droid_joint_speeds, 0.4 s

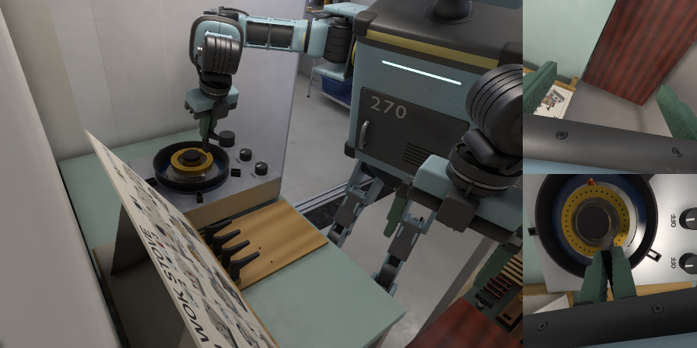R joints 110 59 -86 111 83 -107 -31, 446 -353 1024, -4 -27 -96, -99 14 0, 8. L joints 123 36 -92 91 101 -96 55, 520 192 1099, 0 0 -100, 0 100 0, 110. Torso joints 463. Base. Camera 912 192 1426, -64 -50 -59, -66 75 8

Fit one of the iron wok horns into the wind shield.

[0.09, 0.46, -0.05, 0.06, 0.39, -0.09, 1.33, 1.00, 0.00, 0.00, 0.00, 0.00, 0.00, 0.00, 0.00, 0.00, -0.001, 0.000, 0.000, 0.000]
